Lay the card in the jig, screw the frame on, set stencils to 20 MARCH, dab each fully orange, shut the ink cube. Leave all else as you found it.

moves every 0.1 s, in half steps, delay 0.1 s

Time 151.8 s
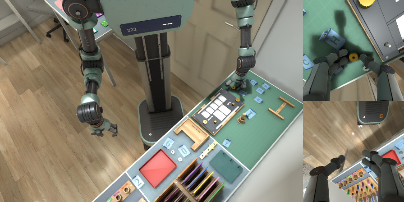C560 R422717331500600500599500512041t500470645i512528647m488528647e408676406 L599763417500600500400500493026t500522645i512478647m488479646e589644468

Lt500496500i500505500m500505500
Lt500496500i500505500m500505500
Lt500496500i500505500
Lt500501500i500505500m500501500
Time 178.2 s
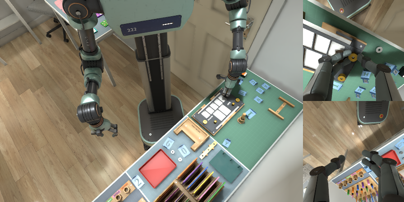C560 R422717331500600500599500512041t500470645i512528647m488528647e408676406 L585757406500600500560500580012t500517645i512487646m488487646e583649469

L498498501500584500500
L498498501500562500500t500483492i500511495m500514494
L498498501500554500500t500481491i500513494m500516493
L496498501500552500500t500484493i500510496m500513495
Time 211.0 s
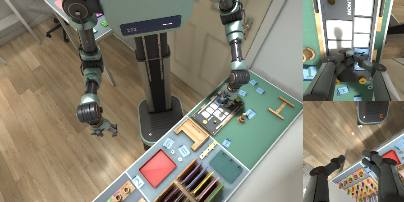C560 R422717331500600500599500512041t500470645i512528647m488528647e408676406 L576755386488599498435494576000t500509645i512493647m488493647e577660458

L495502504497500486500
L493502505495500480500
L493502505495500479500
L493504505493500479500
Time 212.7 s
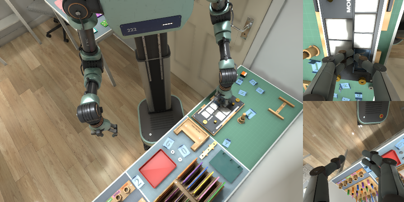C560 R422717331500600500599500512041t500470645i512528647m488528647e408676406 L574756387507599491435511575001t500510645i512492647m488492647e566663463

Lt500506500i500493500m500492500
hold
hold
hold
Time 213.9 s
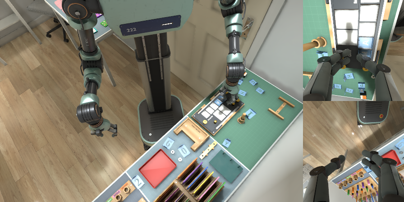C560 R422717331500600500599500512041t500470645i512528647m488528647e408676406 L586748391506599492436510576015t500516645i512484647m488484647e588648464

L613504533505504502500
L609502534503504503500
L608502536503506503500
L609502534505506502500
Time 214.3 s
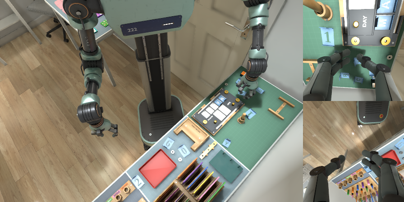C560 R422717330500600500599500512041t500470645i512528647m488528647e407676406 L611749398503600496439505579015t500516645i512484647m488484647e604634457

L609502534505504502500
L605504533503504501500
L598506532503504501500
L579514527
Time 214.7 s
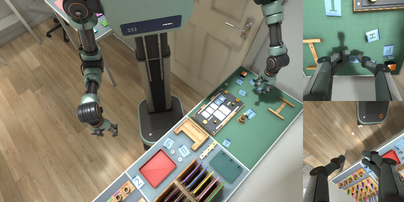C560 R422717330500600500599500512041t500470645i512528647m488528647e407676406 L635750405501600499441502581015t500516645i512484647m488484647e607634452

L550528516503502501500
L525528510
L506514504
hold
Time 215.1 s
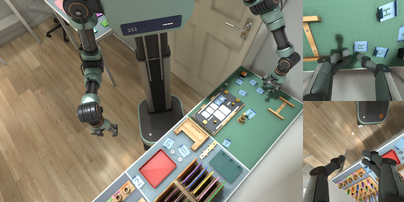C560 R422717330500600500599500512041t500470645i512528647m488528647e408676406 L645756408500600500442500582015t500516645i512484647m488484647e603642448

hold
hold
hold
L496496501
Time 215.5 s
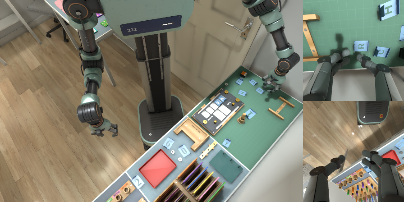C560 R422717331500600500599500512041t500470645i512528647m488528647e408676406 L645756408500600500442500582015t500516645i512484647m488484647e603642448

hold
hold
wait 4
L485508495500490500500
L475518490500482500500
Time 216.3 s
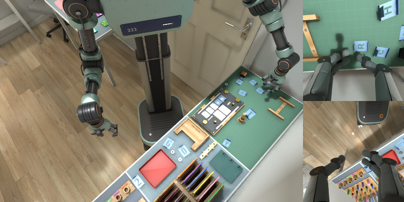C560 R422717331500600500599500512041t500470645i512528647m488528647e408676406 L644756408500600500442500581015t500516645i512484647m488484647e603642448

L480522492500486500500
L493520498
L496514501
hold
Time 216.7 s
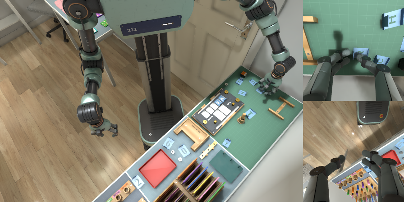C560 R422717330500600500599500512041t500470645i512528647m488528647e408676406 L641761407500600500435500576015t500516645i512484647m488484647e600647446

hold
hold
Lt500495500i500506500m500506500
hold
Lt500495500i500506500m500506500
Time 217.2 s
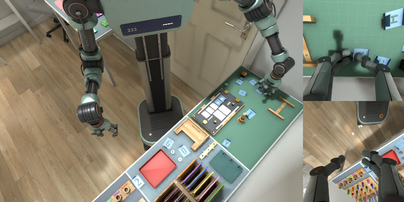C560 R422717331500600500599500512041t500470645i512528647m488528647e408676406 L641761407500600500435500576010t500514645i512487647m488486647e600647446

Lt500495500i500506499m500507499
Lt500495500i500506499m500506499
Lt500495500i500505500m500505500
L499490503t500498499i500501499m500501499
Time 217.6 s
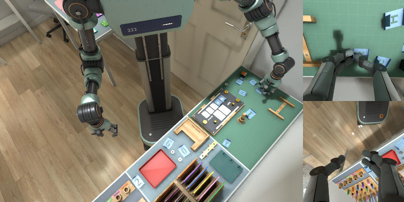C560 R422717330500600500599500512041t500470645i512528647m488528647e408676406 L641761407500600500435500576000t500509646i512493647m488493647e600647446

L499480503t500496497i500502498m500503498
L484466497497500499500
L457454487t500495498i500505499m500505499
L426456477
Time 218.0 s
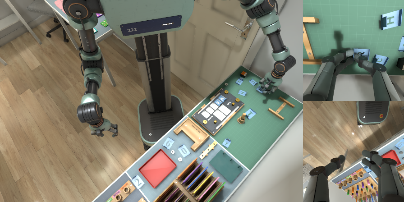C560 R422717330500600500599500512041t500470645i512528647m488528647e408676406 L639756406501600500435501576000t500508645i512492646m488493646e604639451

L403470470497498499500
L391482466
L393486465497498499500
L393486465
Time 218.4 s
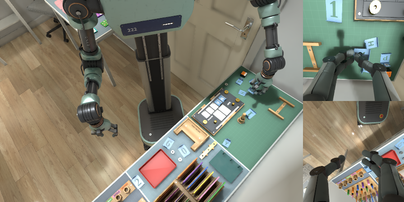C560 R422717331500600500599500512041t500470645i512528647m488528647e408676406 L619750399502600498435502576000t500509646i512493647m488494647e603637456

L395486467497498499500
L395486465
L393486465497498499500
L392486464
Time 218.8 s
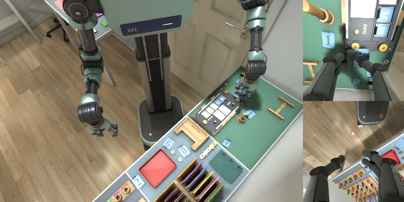C560 R422717331500600500599500512041t500470645i512528647m488528647e408676406 L596748391503600497434504575000t500509646i512494647m488494647e592647460

L395488465497500499500
L397490466497500499500
L409492470
L433504479499500498500
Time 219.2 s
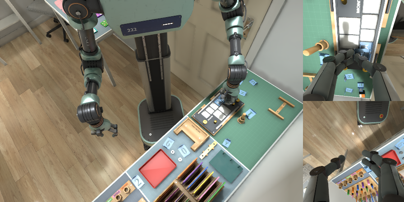C560 R422717331500600500599500512041t500470645i512528647m488528647e408676406 L574745384504600495434506574000t500509646i512494647m488494647e570662461

L457522487
L480526496
hold
L501502502
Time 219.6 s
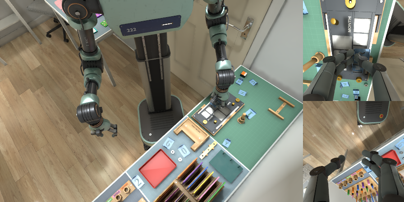C560 R421717330500600500599500512041t500470645i512528647m488528647e408676406 L566749381505600495434507575000t500509646i512494647m488494647e560667460

hold
hold
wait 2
L501500502
hold
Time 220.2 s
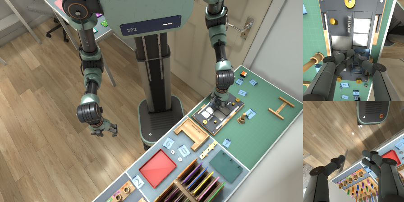C560 R422717330500600500599500512041t500470645i512528647m488528647e408676406 L566749381505600495434507575000t500509646i512494647m488494647e560667460

hold
hold
L501498502
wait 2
L504506499500502511500
L508512497503502520500
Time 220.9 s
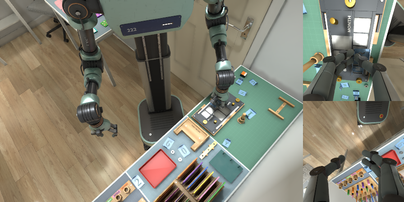C560 R421717331500600500599500512041t500470645i512528647m488528647e408676406 L566750381502600495434505575000t500509646i512494647m488494647e562666459

L509514497504504524500
L508512497503504520500
L504512499500502513500
L500510500
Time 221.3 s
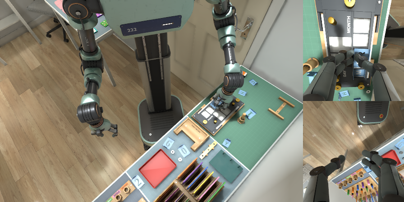C560 R422717330500600500599500512041t500470645i512528647m488528647e408676406 L568753380488599497436494576000t500509646i512494647m488494647e570665456

L499508503
L499506503
L503504501
L506502500
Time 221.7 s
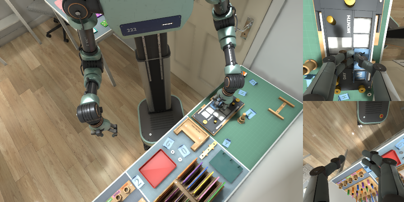C560 R422717331500600500599500512041t500470645i512528647m488528647e408676406 L568755380488599497436494576000t500509646i512494647m488494647e569666455

L504500501501500497500
L503500501499500492500
L497502503497498484500
L493502505495498480500
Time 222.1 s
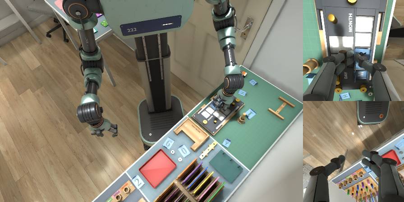C560 R422717330500600500599500512041t500470645i512528647m488528647e408676406 L569755380494600496435499576000t500509646i512493647m488494647e567666456

L493504505495500479500
L493504505493500481500
L495502504494500487500
L497502503495500493500
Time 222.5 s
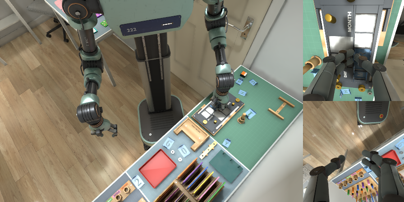C560 R421717331500600500599500512041t500470645i512528647m488528647e408676406 L568756380506599492435510576000t500509646i512493647m488494647e558668458

hold
hold
hold
Lt500498499i500502499m500502499
Lt500501500i500501500m500501500
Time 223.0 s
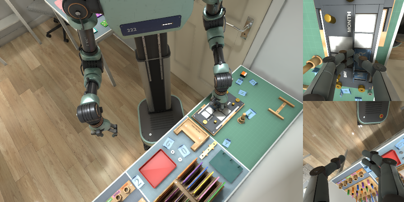C560 R422717330500600500599500512041t500470645i512528647m488528647e408676406 L567756381508599491435512576000t500509646i512493647m488494647e557668459

Lt500502500i500498500m500498500
Lt500503500i500497500m500497500
Lt500504500i500496500m500495500
Lt500507500i500492500m500491500
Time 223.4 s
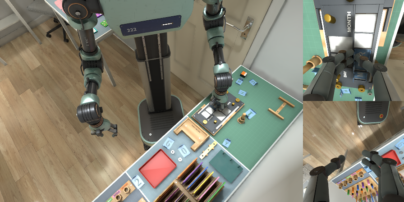C560 R422717330500600500599500512041t500470645i512528647m488528647e408676406 L567756381508599491435512576002t500512646i512492647m488492647e557668459

Lt500504500
Lm500495500
hold
hold
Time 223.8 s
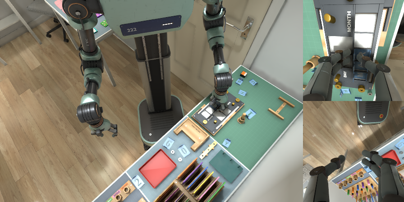C560 R422717330500600500599500512041t500470645i512528647m488528647e408676406 L567757381508599491435512576014t500516646i512485647m488484647e557668459

L498490501
L498476501
L515464512
L541462526500502500500
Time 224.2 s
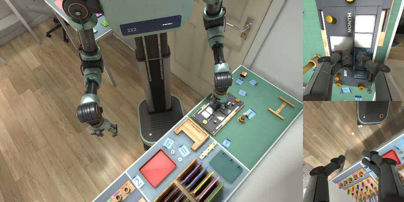C560 R422717330500600500599500512041t500470645i512528647m488528647e408676406 L567753381507599491435512575015t500516646i512484647m488484647e560666461

L565474541503506501500
L582494552503508503500
L592506557503508503500
L594510558503506503500
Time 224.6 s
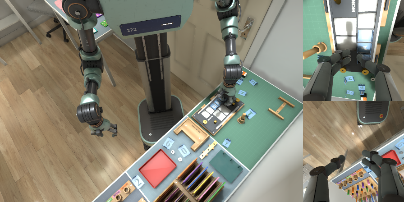C560 R422717331500600500599500512041t500470645i512528647m488528647e407676406 L582749390506600492439510578015t500516646i512484647m488484647e583652465

L592508557503506503500
L593508559505508502500
L589510556504508501500
L590510558503508501500
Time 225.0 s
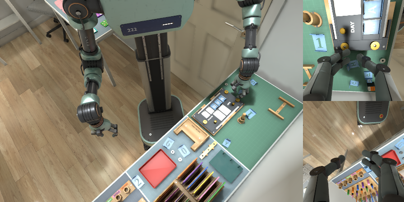C560 R422717331500600500599500512041t500470645i512528647m488528647e407676406 L603752402503600495443506582015t500516646i512484647m488484647e599637462

L593510559503508503500
L593508559503508503500
L587508554503506501500
L579508551503506501500
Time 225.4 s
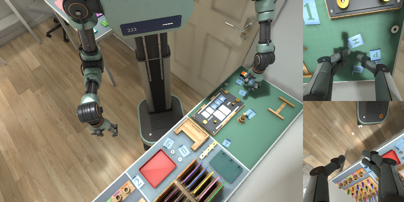C560 R422717331500600500599500512041t500470645i512528647m488528647e407676406 L623754415501600497448503585015t500516646i512484647m488484647e605631459

L568506544503506501500
L555504536503506501500
L535504526
hold
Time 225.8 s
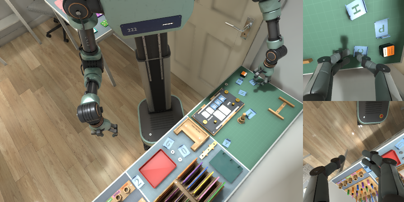C560 R422717331500600500599500512041t500470645i512528647m488528647e407676406 L637756423500600499451501587015t500516646i512484647m488484647e605633457

L501498504
hold
hold
hold
hold
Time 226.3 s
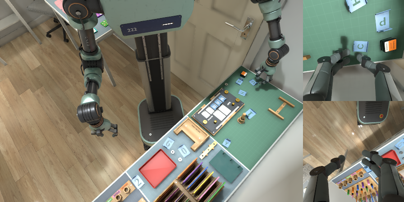C560 R422717331500600500599500512041t500470645i512528647m488528647e408676406 L638756424500600499451501587015t500516646i512484647m488484647e604633457

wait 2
L485506495502500499500
L476514487502498499500
L480520490
L490520497
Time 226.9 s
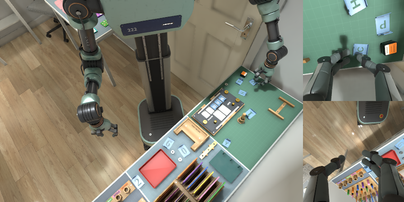C560 R422717331500600500599500512041t500470645i512528647m488528647e408676406 L635758422500600500450500587015t500516646i512484647m488484647e602637457

L496512501
hold
hold
hold
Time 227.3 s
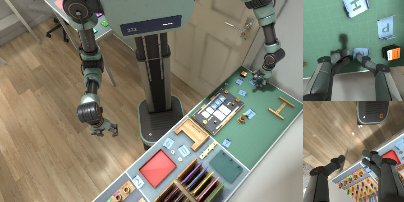C560 R422717331500600500599500512041t500470645i512528647m488528647e408676406 L635761422500600500450500587015t500516646i512484647m488484647e601639457

hold
L498498501
L496498501
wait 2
L498498501
hold
Lt500495500i500505500m500506500
Lt500494500i500506500
Lt500494500i500506500m500507500
